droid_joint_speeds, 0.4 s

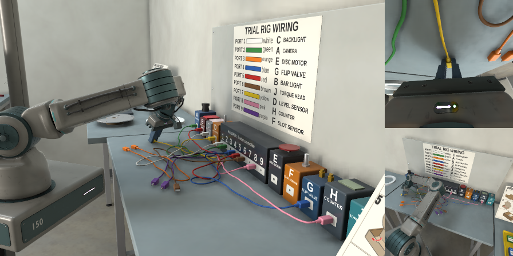R joints -26 73 77 91 -48 58 -56, 169 562 865, -47 18 -86, -36 -93 0, 12. Torso joints 474. Base. Camera 768 -618 1237, -33 91 -24, 94 34 0

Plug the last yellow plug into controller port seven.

[0.02, -0.07, 0.05, 0.01, 0.05, 0.05, 0.01, 1.00, 0.000, 0.000, 0.000, 0.000]
